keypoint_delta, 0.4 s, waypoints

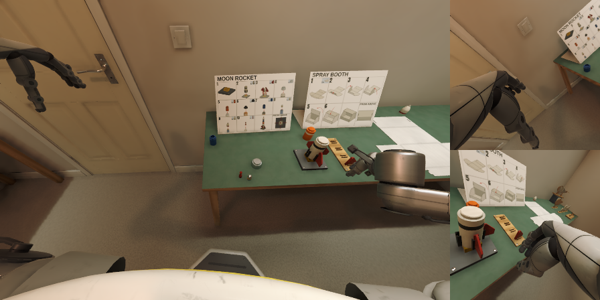R 481 481 309, -2 98 18, 83 -8 55, 17, tips 16 34 135, 25 67 135, 7 67 136, -11 44 70. L -442 209 379, 0 100 0, -9 0 -100, 104, tips 9 10 133, 25 -112 135, 7 -113 135, -11 -113 131. Base. Camera 592, 0 76 65, 100 0 0

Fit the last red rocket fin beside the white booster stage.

R572506516489499473465499506t500500500i500501500r500500501 L500501501499499500499499500 B500500501
